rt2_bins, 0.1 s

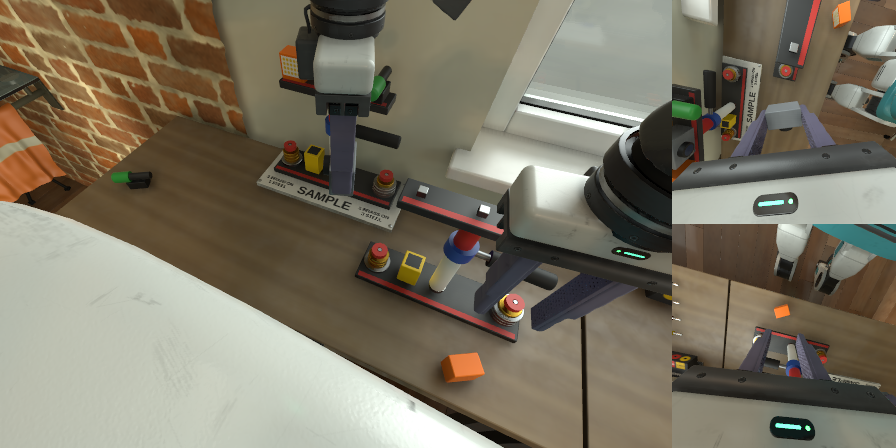R 325 -74 203, 0 0 -100, -17 99 0, 47. L 402 166 235, 0 1 -100, -91 -41 0, 57. Base. Head 28 54. Camera 135 34 514, 52 27 -81, 47 -88 0

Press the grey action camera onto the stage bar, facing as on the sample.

0 125 126 119 127 129 96 162 131 112 137 128 128 159 161 128 128 128 128 128
